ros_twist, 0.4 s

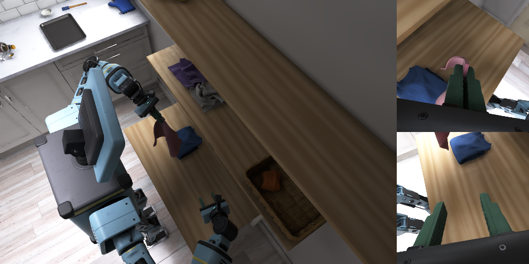R 344 -304 1123, 13 77 -62, 98 -18 -1, 47. L 349 101 1220, 33 -63 -70, -89 -46 0, 3. Base. Camera 158 -553 2236, 26 43 -87, 85 -53 -1

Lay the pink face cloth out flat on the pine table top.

right_twist: {linear: {x: -0.006, y: 0.059, z: -0.100}, angular: {x: 0.19, y: -0.03, z: 0.22}}
right_gripper: {position: 0.056}
left_twist: {linear: {x: -0.010, y: -0.084, z: -0.020}, angular: {x: -0.04, y: 0.00, z: -0.58}}
left_gripper: {position: 0.001}
cmd_vel: {linear: {x: 0.000, y: 0.000}, angular: {z: 0.000}}
